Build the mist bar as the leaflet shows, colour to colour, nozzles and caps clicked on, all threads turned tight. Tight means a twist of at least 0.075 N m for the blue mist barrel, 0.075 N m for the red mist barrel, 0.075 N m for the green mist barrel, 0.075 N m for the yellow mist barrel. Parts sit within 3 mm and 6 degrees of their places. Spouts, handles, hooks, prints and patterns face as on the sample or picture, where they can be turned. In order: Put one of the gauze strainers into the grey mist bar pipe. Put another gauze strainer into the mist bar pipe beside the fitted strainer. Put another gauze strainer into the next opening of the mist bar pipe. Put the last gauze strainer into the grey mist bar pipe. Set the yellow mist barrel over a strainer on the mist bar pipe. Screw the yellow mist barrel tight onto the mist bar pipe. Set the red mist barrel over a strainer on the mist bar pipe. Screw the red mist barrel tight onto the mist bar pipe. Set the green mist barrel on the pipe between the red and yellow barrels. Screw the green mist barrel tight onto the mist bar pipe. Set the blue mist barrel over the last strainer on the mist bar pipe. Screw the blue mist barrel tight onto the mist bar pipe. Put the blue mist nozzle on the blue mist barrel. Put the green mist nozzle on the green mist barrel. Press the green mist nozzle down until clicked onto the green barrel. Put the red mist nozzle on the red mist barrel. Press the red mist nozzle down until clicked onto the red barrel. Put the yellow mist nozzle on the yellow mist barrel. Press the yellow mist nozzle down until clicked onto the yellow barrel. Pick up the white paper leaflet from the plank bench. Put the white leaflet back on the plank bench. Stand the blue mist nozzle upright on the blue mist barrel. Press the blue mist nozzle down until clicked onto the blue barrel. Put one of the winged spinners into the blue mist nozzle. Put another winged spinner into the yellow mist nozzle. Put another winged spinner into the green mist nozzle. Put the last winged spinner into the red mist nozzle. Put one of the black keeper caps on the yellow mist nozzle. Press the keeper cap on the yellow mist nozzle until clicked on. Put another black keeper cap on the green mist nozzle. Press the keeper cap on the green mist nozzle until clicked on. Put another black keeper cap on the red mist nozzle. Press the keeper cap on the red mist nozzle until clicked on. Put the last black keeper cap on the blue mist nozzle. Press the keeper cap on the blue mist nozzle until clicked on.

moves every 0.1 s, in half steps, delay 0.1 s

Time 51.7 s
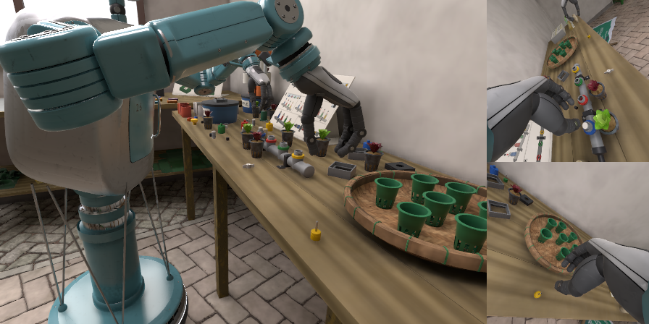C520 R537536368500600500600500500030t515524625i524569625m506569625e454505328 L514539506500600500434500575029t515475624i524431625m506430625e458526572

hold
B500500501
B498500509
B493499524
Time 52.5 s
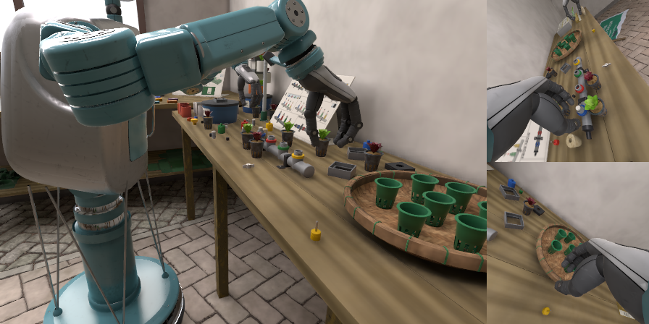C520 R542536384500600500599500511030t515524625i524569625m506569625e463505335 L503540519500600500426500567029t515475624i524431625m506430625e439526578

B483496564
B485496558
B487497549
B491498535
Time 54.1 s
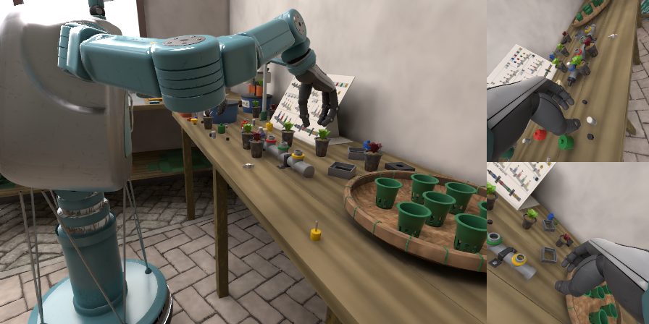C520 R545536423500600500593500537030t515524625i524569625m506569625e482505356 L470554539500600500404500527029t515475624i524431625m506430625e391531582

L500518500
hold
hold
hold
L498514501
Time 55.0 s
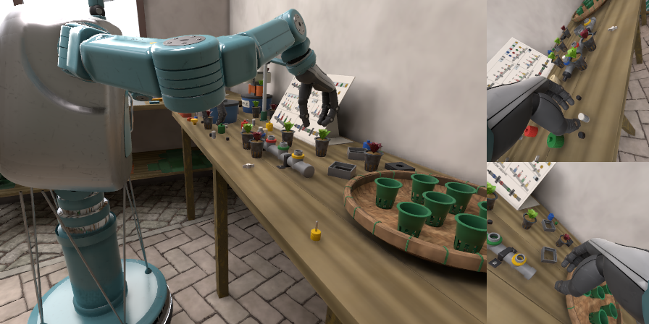C520 R544536423500600500593500537030t515524625i524569625m506569625e482505356 L470564539500600499403500525029t515475624i524431625m506430625e386536580

L500534500
L500524500
L500516500
hold
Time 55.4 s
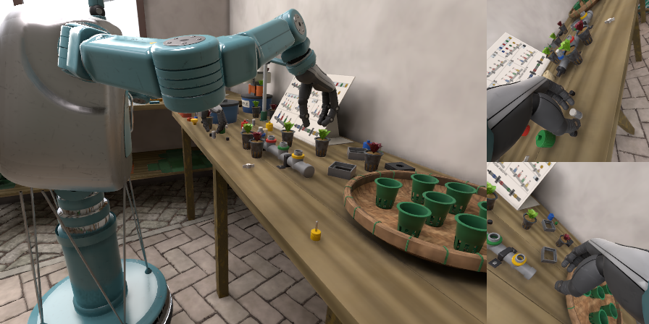C520 R545536423500600500593500537030t515524625i524569625m506569625e482505356 L470571539500600500403500526029t515475624i524431625m506430625e384537579

hold
hold
L500502500t500495500i500506500m500505500
Lt500490500i500511500m500510500
Lt500489500i500511500m500511500
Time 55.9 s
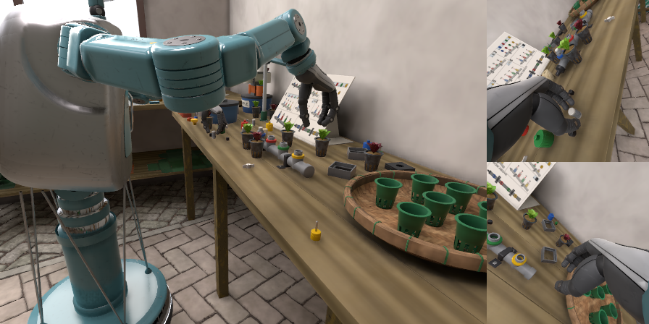C520 R545536423500600500593500537030t515524625i524569625m506569625e482505356 L470571539500600500403500526024t515473624i524434626m506433625e384538579

Lt501498500i499502500m500501500
Lt501494499i499503499m500502499
Lt501490497i499505498m500504498
Lt501493498i499505499m500504499
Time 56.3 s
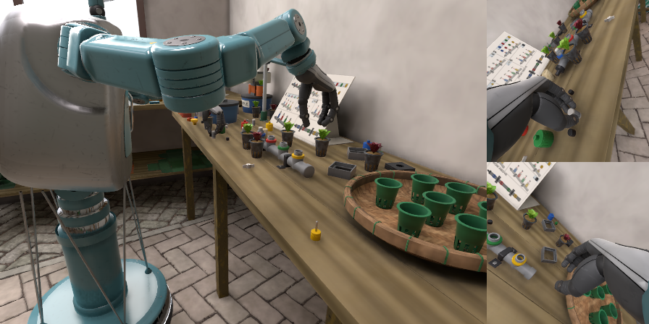C520 R545536423500600500593500537030t515524625i524569625m506569625e482505356 L470571539500600500403500526010t515465624i524441625m506440625e384538579

L500496500t500496499i499504499m500502500
L500484500t500495498m500502499
L502466496
L514446484500496500500t501493498i500505498m500504499
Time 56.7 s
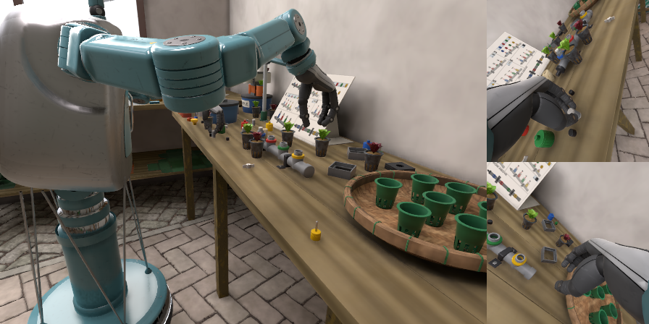C520 R545536423500600500593500537030t515524625i524569625m506569625e482505356 L470569539500600500403500525009t515465624i523441625m506440625e385537580

L527432468500494500500
L542430454500494500500
L553434442500494500500t501492498i499504499
L559436436500494500500
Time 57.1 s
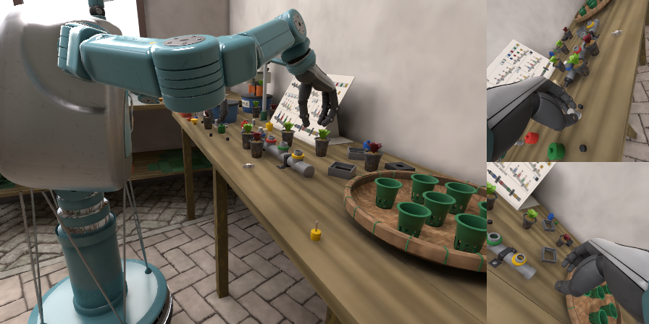C520 R544536423500600500593500537030t515524625i524569625m506569625e482505356 L477555531500600500402500522008t515465624i524443625m507441625e403537575

L560440434500494500500
L556442436500494500500
L550446444500494500500
L529466467
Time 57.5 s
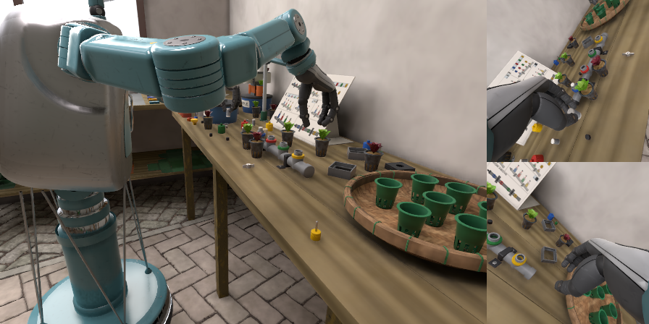C520 R545536423500600500593500537030t515524625i524569625m506569625e482505356 L489542517500600500401500517008t515464624i524442625m507441625e425532565

L510490489
L500500500
hold
B501499500
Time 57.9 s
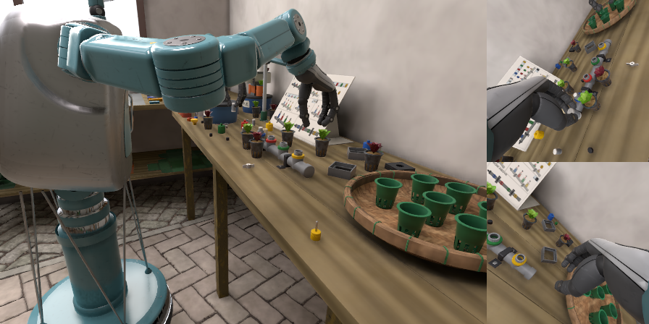C520 R544536424500600500593500537030t515524625i524569625m506569625e482505356 L491539514499600500401500516008t515464624i524442625m507441625e427531564

B505492500
B513481500
B522469499
B528461499
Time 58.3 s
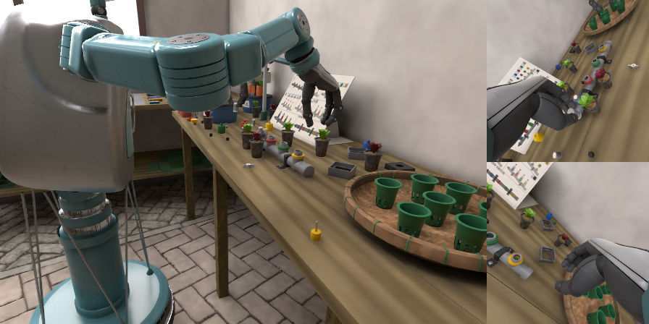C520 R548536421500600500593500537030t515524625i524569625m506569625e486505353 L495539512500600499401500516008t515464624i524442625m507441625e430531561

B529459500
B526462500
B520471500
B512484500
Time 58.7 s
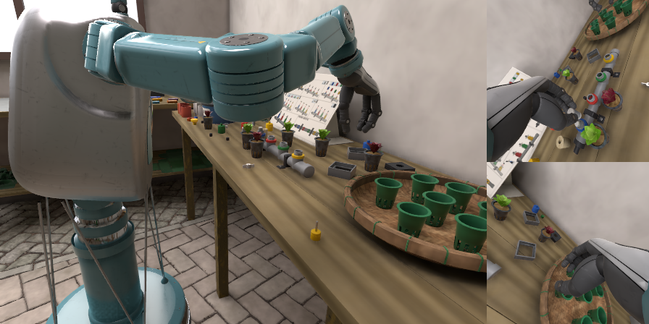C520 R568537407500600500593500536030t515524625i524569625m506569625e506505339 L515539499500600500401500516008t515464624i524442625m507441625e451531547

hold
hold
hold
Lt502493498m499504498
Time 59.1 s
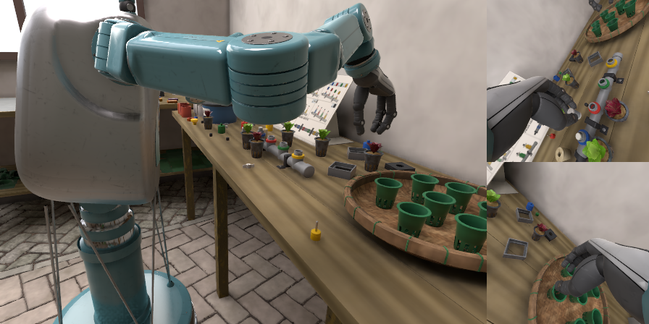C520 R570536406500600500593500537030t515524625i524569625m506569625e507505339 L517539497500600500401500516008t515464624i524442625m507441625e452531547

hold
hold
L512508485500498500500
L526518469500496500500
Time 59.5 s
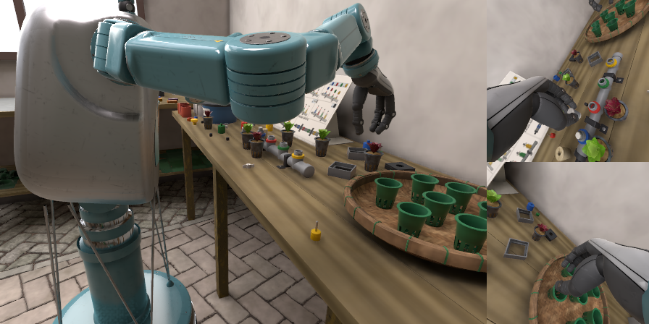C520 R570536406500600500593500537030t515524625i524569625m506569625e507505339 L517539497500600500401500516007t516465624i524442625m506442625e453531546

L534524460500494500500t501492497i499505498
L533526462m500504498
L520526475502498499500t501491497
L506524491
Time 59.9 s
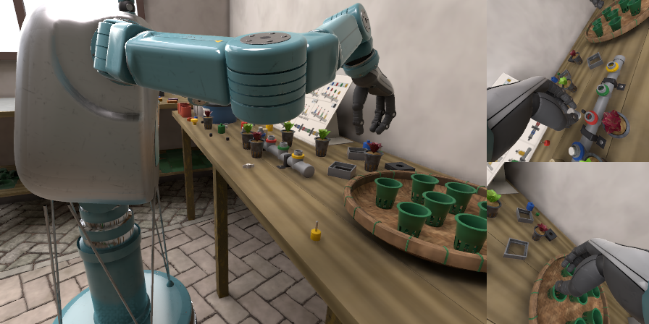C520 R570536406500600500593500536030t515524625i524569625m506569625e508505338 L524544490499600500401499513007t516464623i524443625m506442624e457532540

L500516500
hold
Lt500490497i498505498
Lm500504498
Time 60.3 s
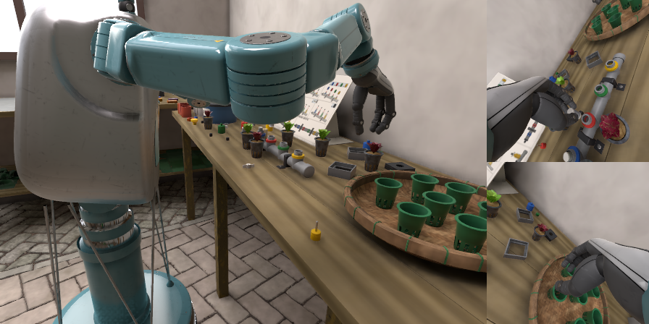C520 R570536406500600500593500537030t515524625i524569625m506569625e508505338 L524547489500600500401500513007t516464623i524442625m506442624e457534539

L500502500
L500514500
L500526500
L502530499499500498500
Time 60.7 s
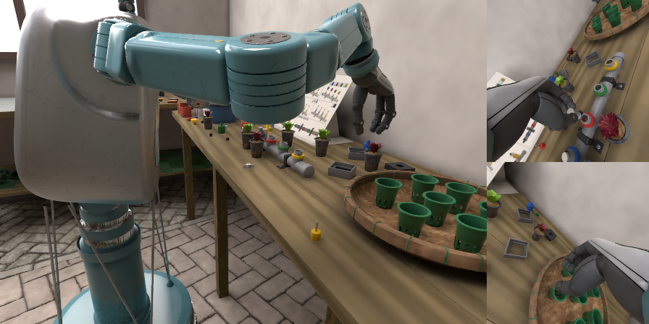C520 R570536406500600500593500537030t515524625i524569625m506569625e508505338 L524549489500600500401500513007t516464623i523442625m506442624e457535539

L500530500
L500522500
L500514500500502500500
L500508500500514500500
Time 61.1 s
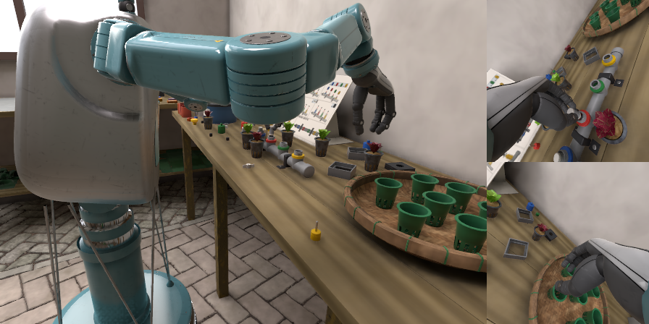C520 R570536406500600500593500537030t515524625i524569625m506569625e508505338 L525555489501600500401501513007t516464623i523442625m506442624e454538540

L500506500500528500500
L498504501500536500500
L498504501498536501500
L500502500500522500500
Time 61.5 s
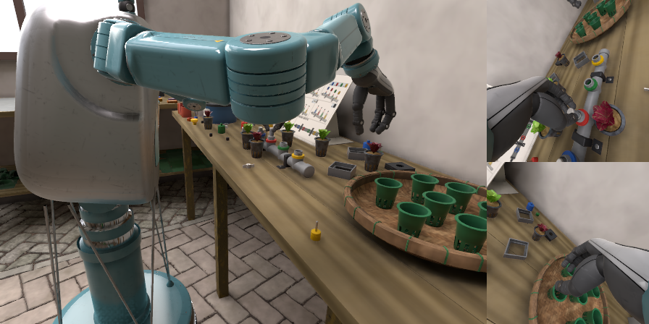C520 R570536406500600500593500537030t515524625i524569625m506569625e508505338 L524556489500600500407500536007t516464623i523442625m506442624e452537542

hold
hold
L500500500
L500502500t500493498i500504499m500504499
L500510500t500498500i500501500m500501500
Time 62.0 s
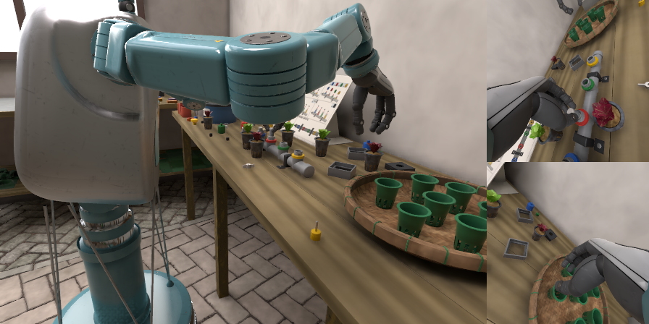C520 R570536406500600500593500537030t515524625i524569625m506569625e508505338 L524556489500600500408500539007t516464623i523442625m506442624e452537542

L500516500t500501500i500499500m500499500
L500516500t500501500i499499500
L500514500t500502500i499498500m500498500
Lt500502500i500497500m500497500
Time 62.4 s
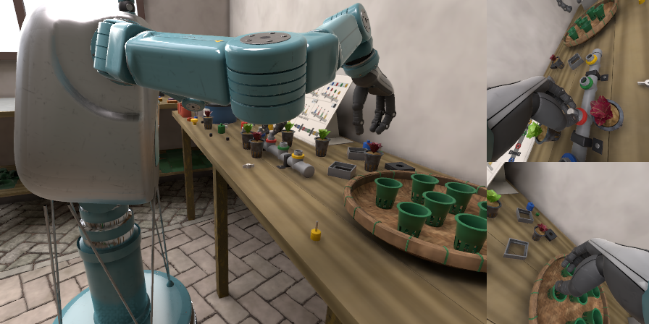C520 R570536406500600500593500537030t515524625i524569625m506569625e508505338 L524559489500600500408500539011t515466624i523441625m506440625e451538542

Lt500506500i500493500m500494500
L500486500t500507500i501492500m500491500
L499468503t500507500m501494500
L494452516500494500500
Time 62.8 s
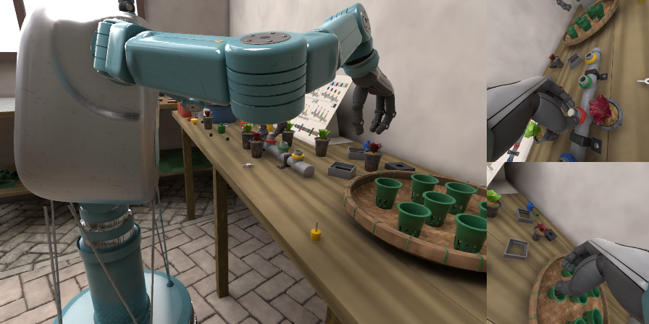C520 R570536406500600500593500537030t515524625i524569625m506569625e508505338 L524559489500600500408500539022t515471624i523434625m506434625e451538542

L488446536498484501500
L477454564498476501500i500499500
L470472588500470500500
L465486598500468500500
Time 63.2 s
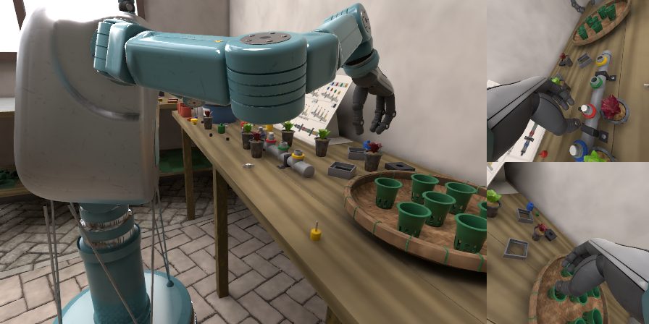C520 R570536406500600500593500537030t515524625i524569625m506569625e508505338 L521548499500600499404501527029t515475624i524431625m507431625e447534549

L463492599501466502500
L463496599501466502500e437486547
L466500600500468500500
L466506600500468500500
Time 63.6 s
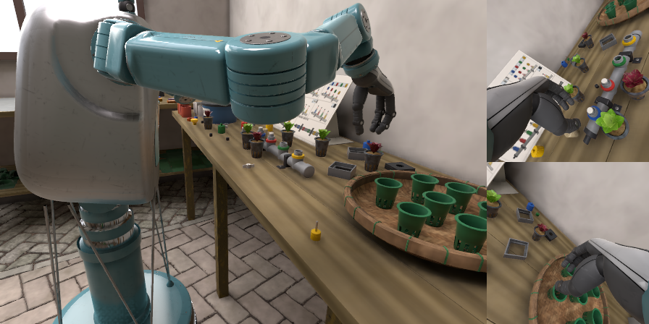C520 R570536406500600500593500537030t515524625i524569625m506569625e507505338 L513546521501600499400501502029t515475624i524431625m507431625e434531559

L465510598501468502500
L465516598501468502500
L467522597500468500500
L466528595500466500500
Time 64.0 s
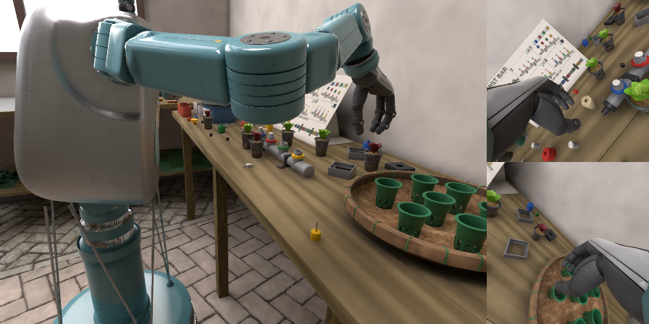C520 R570536406500600500593500537030t515524625i524569625m506569625e508505338 L506549542500600499402500478029t515475624i524431625m507431625e419529565

L469534586500468500500
L481534552501480502500
L493528519
L498516501
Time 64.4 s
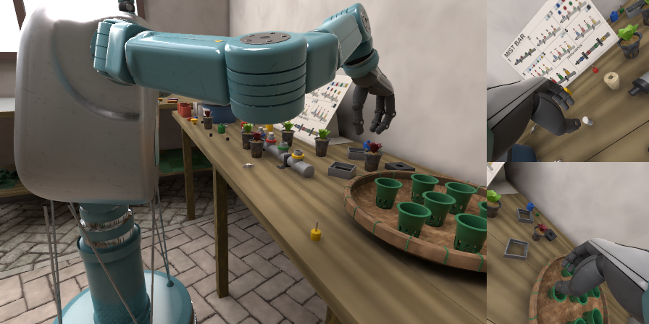C520 R570536406500600500593500537030t515524625i524569625m506569625e508505338 L501556557500600499408500460029t515475624i524431625m507431625e411529567

L499506498
hold
L502500499
L502502499
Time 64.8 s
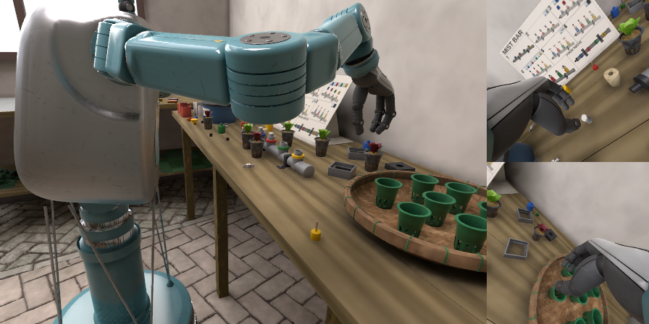C520 R570536406500600500593500537030t515524625i524569625m506569625e508505338 L501557557500600500408500460029t515475624i524431625m507431625e410529567

L503516501
L503532501502502499500
L503542501
L500544500
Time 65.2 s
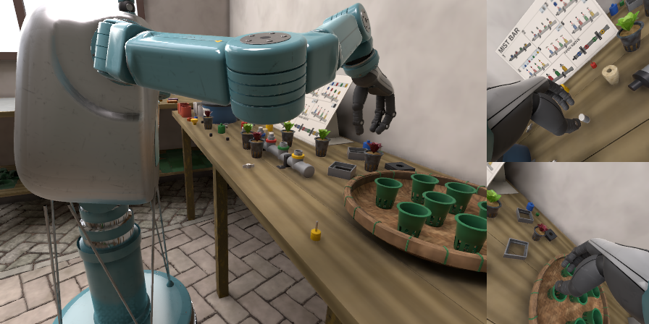C520 R570536406500600500593500537030t515524625i524569625m506569625e508505338 L501562557500600500408500461029t515475624i524431625m507431625e410530566

L500542500
L500536500
L500524500
L500514500
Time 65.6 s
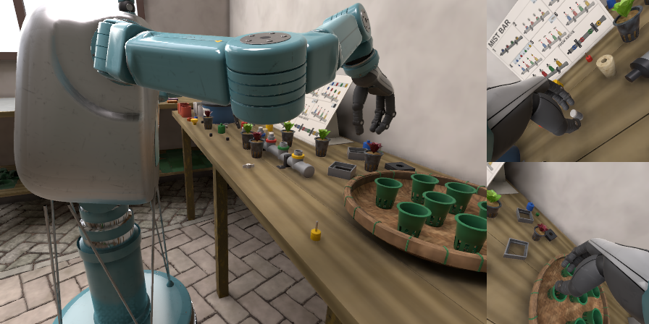C520 R570536406500600500593500537030t515524625i524569625m506569625e508505338 L501571557500600500408500461029t515475624i524431625m507431625e408534565

L500506500
hold
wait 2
L500500500t500496500i500505500m500504500
L500502500t500490500i500511500m500510500
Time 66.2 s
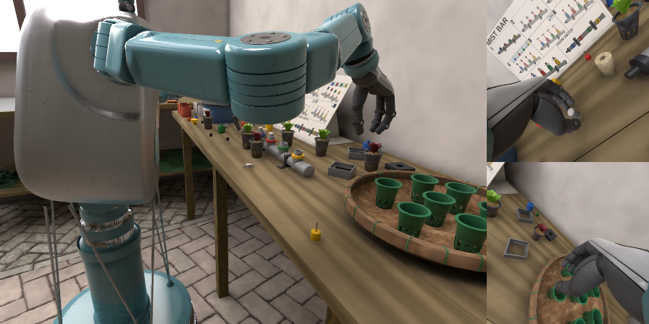C520 R570536406500600500593500537030t515524625i524569625m506569625e508505338 L501571557500600500408500461029t515475624i524431625m507431625e408534564

Lt500489500i500511500m500511500
Lt500499500i500501500m499500500
Lt500496499i499502499m500501499
Lt501491497i499505498m500504498
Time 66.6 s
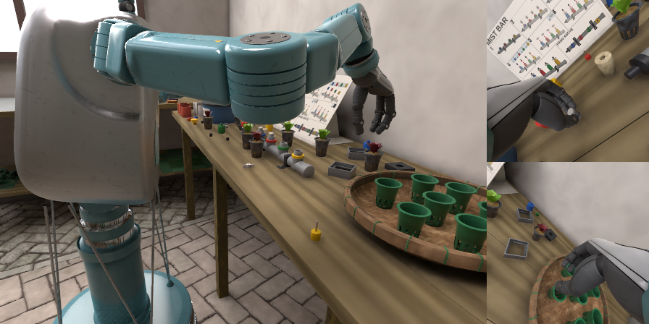C520 R570536406500600500593500537030t515524625i524569625m506569625e508505338 L501572557500600500408500461012t515467624i524440626m506440625e408534564

Lt501489497i499506498
L500496500i499505499
L500482500
L502466496500502500500
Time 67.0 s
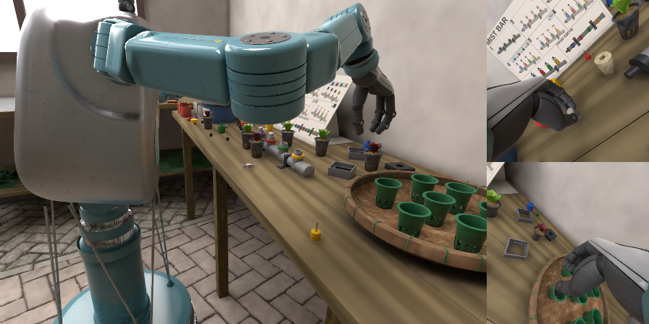C520 R570536406500600500593500537030t515524625i524569625m506569625e508505338 L501571557500600500408500461008t516464623i524441625m507441624e408534565

L510450475500508500500m499504499
L517440452500512500500
L524436433500514500500e554494496
L529438420500516500500e569496489
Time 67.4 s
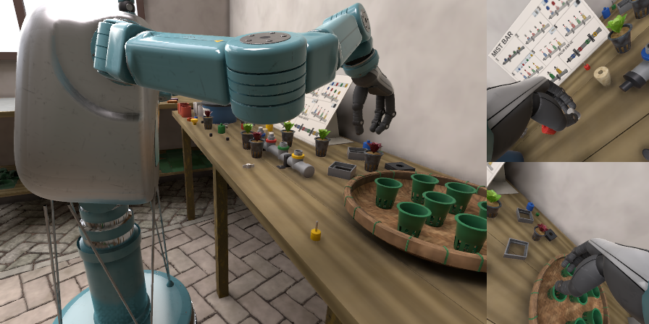C520 R570536406500600500593500537030t515524625i524569625m506569625e508505338 L503560550501600500406501467008t515464623i523442625m506441624e415532565

L532442413500516500500e579498483
L533446410498516501500
L532452409498516501500
L534456408500516500500
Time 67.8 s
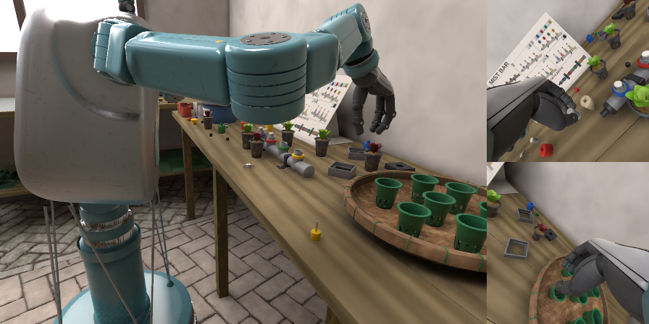C520 R570536406500600500593500536030t515524625i524569625m506569625e508506339 L510547531500600500402500479008t515464623i523442625m506441624e433532560

L534460405500514500500
L534464405500514500500
L535472402500516500500
L537478401500516500500
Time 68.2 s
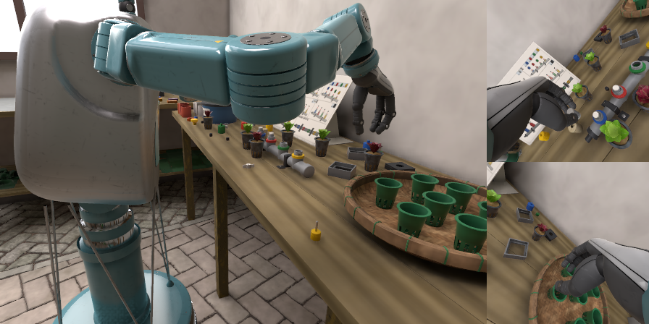C520 R570536406500600500593500536030t515524625i524569625m506569625e508506339 L517540513500600500401500488008t515464623i523442625m506441624e447530552

L535486399499516498500
L535494399499516498500
L535506399500516500500
L537518401500514500500e543484444
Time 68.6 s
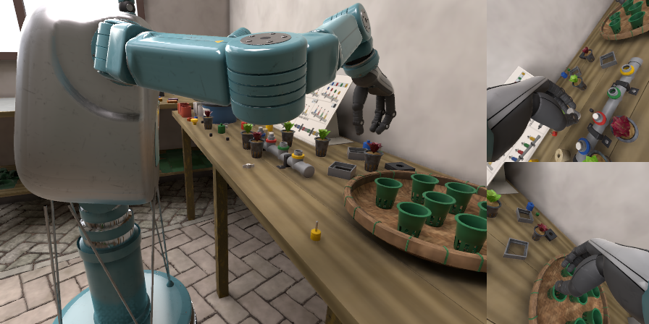C520 R570536406500600500593500536030t515524625i524569625m506569625e508506339 L525537488500600500400500502008t515464623i523442625m506441624e464527535

L534534405499514498500e533482455
L532544416499514498500e523498457
L520542449t499492497i499505498m500505498
L505532482497504499500
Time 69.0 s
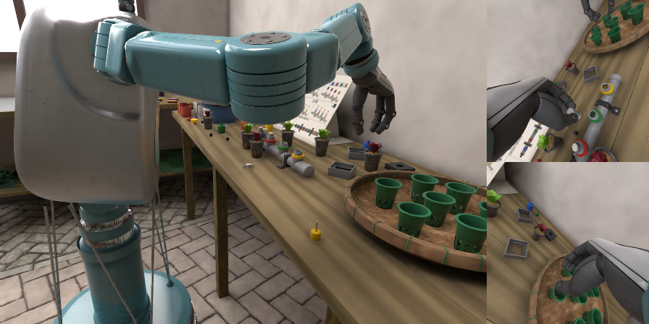C520 R570536406500600500593500536030t515524625i524569625m506569625e508505338 L532543471500600501401500511008t516464623i523442625m506441624e469525528

L499518498
hold
hold
hold
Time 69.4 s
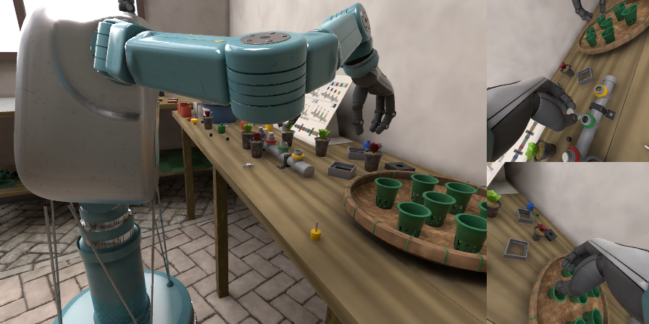C520 R570536406500600500593500537030t515524625i524569625m506569625e508505338 L532548468500600500401500513007t515464623i523443625m506441624e468528526

hold
hold
L499500503
hold
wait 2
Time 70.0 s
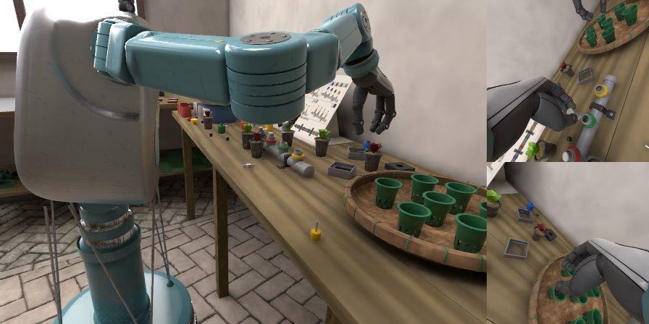C520 R570536406500600500593500537030t515524625i524569625m506569625e508505338 L532548469500600500401500513007t515464623i523443625m506441624e468528527

L502514499503500501500
L502528499
L500532500
L500530500
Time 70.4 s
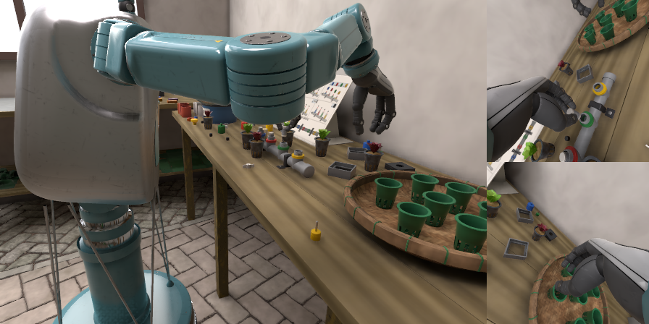C520 R570536406500600500593500537030t515524625i524569625m506569625e508505338 L533551468500600501401500513007t515464623i523443625m506441624e468529526

L500524500
L500514500500502500500
L500508500500516500500
L500506500500530500500
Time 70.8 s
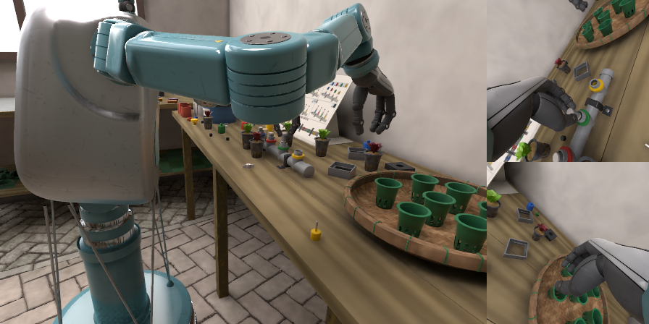C520 R570536406500600500593500537030t515524625i524569625m506569625e508505338 L533556468500600501401500515007t515464623i523443625m506441624e467531527

L499506503500536500500
L499504503498534501500
L501502502498520501500
L500500500500508500500
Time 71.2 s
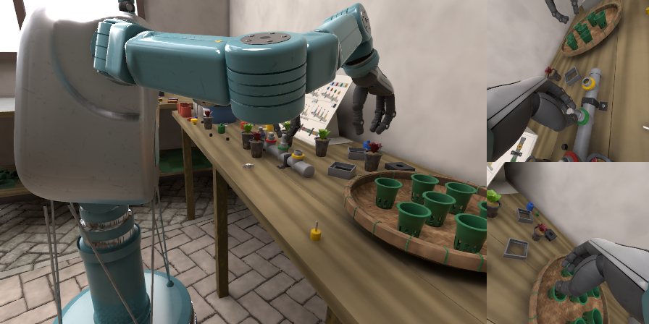C520 R570536406500600500593500537030t515524625i524569625m506569625e508505338 L533557469500600500408500538007t515464623i523442625m506441624e465531530

hold
hold
L500510500t501494498i500503499m500504498
L500518500t500498500i500501500m500501500
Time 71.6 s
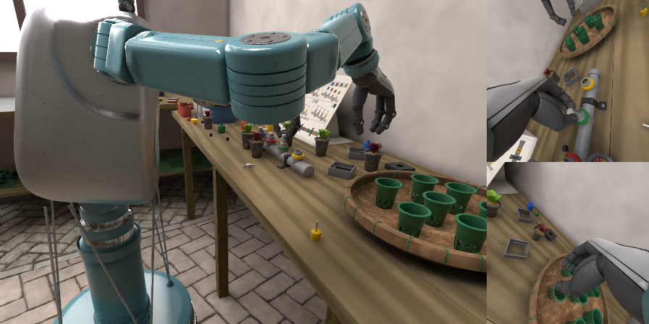C520 R570536406500600500593500537030t515524625i524569625m506569625e508505338 L533557469500600501408500540008t515465623i523442625m506441624e465532530

L500518500t500501500i500499500m500499500
L500512500t500501500i500499500m500498500
L500508500t500502500i500498500m500498500
L500502500t500502500i500497500m500498500
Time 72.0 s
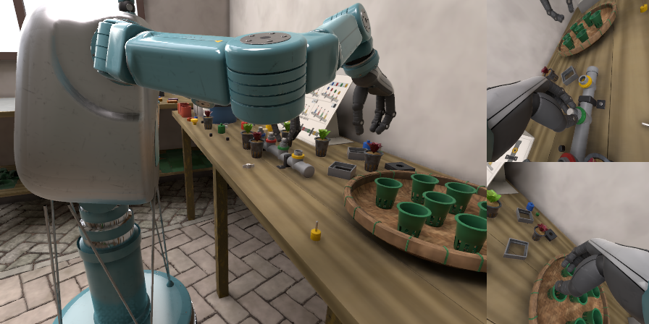C520 R570536406500600500593500537030t515524625i524569625m506569625e508505338 L533560469500600501408500540011t515467623i524441625m506440624e464533530

L500486500t500506500i500493500m500493500
L500468504t500507500i500492500m500490501
L497450521500494500500t500506501
L493444545500488500500i500496501m501497501e498468530
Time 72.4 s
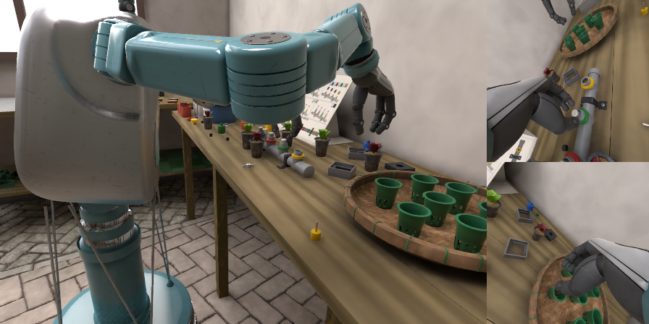C520 R570536406500600500593500537030t515524625i524569625m506569625e508505338 L532554470500600501407500538026t515473624i524433625m506431625e465530531

L490452573500484500500
L486464594500480500500t501501500i500499500
L484474602500478500500
L484478605500480500500
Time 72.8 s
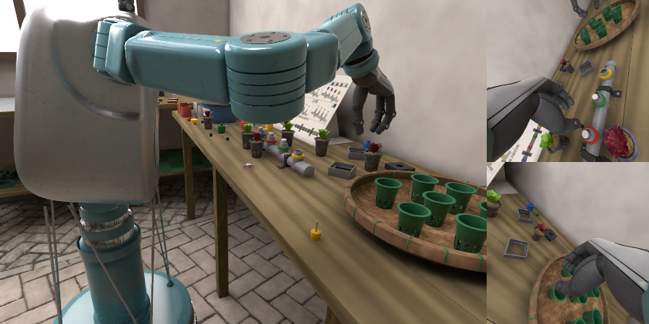C520 R570536406500600500593500537030t515524625i524569625m506569625e507505338 L530546489500600500403500524029t515475624i524431625m507430625e459526543

L485482607501480502500
L484484605501478502500
L484488605500478500500
L483490608500478500500
